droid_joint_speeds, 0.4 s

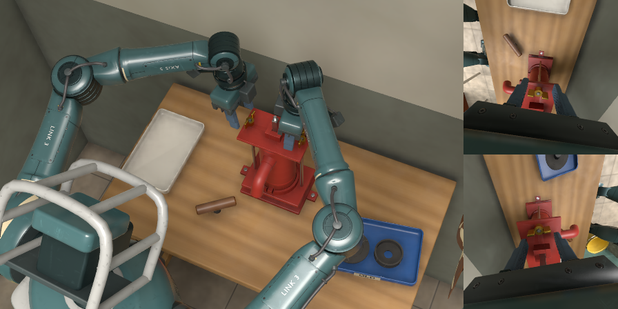R joints 101 13 -88 60 -77 96 123, 555 -49 270, -3 10 -99, -96 -28 0, 52. L joints 108 20 -98 72 -70 89 145, 537 75 270, 1 -10 -99, 100 6 0, 49. Torso joints 248. Base. Camera -92 -484 1532, 36 35 -86, 58 -81 -9

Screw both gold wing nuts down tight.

[0.00, -0.13, -0.01, -0.25, 0.00, 0.04, -0.12, 1.00, -0.01, -0.04, 0.00, -0.13, -0.01, 0.02, -0.09, 1.00, 0.000, 0.000, 0.000, 0.000]
